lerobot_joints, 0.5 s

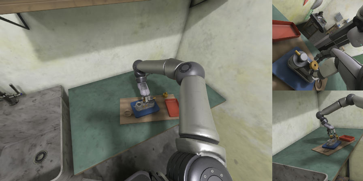R joints 110 44 40 70 -46 -97 -156, 450 -296 107, 0 -1 -100, -97 23 -1, 31, tips 11 16 104, 20 60 105, 5 60 105, -8 36 48. Torso joints 774. Base. Head -30 48. Camera 120 -41 645, 58 -33 -74, -50 -87 0
{"j1.pos": 110.4, "j2.pos": 44.0, "j3.pos": 40.2, "j4.pos": 70.1, "j5.pos": -46.5, "j6.pos": -97.3, "j7.pos": -156.3, "grip.pos": 38, "thumb_x.pos": 11.1, "thumb_y.pos": 16.4, "thumb_z.pos": 104.4, "index_x.pos": 19.9, "index_y.pos": 60.0, "index_z.pos": 104.7, "middle_x.pos": 4.5, "middle_y.pos": 60.0, "middle_z.pos": 105.1, "ring_x.pos": -8.2, "ring_y.pos": 35.5, "ring_z.pos": 47.7, "t1.pos": 774.2, "forward.pos": 0.0, "left.pos": 0.0, "turn_left.pos": 0.0, "pan.pos": -30.0, "tilt.pos": 48.1}

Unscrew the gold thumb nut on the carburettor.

{"j1.pos": 121.5, "j2.pos": 65.0, "j3.pos": 35.3, "j4.pos": 83.7, "j5.pos": -33.5, "j6.pos": -68.5, "j7.pos": -100.5, "grip.pos": 43, "thumb_x.pos": 12.0, "thumb_y.pos": 15.7, "thumb_z.pos": 104.4, "index_x.pos": 19.9, "index_y.pos": 62.8, "index_z.pos": 105.5, "middle_x.pos": 5.5, "middle_y.pos": 63.0, "middle_z.pos": 105.1, "ring_x.pos": -8.2, "ring_y.pos": 33.6, "ring_z.pos": 55.0, "t1.pos": 773.9, "forward.pos": -0.1, "left.pos": -0.1, "turn_left.pos": 0.0, "pan.pos": -29.9, "tilt.pos": 48.1}
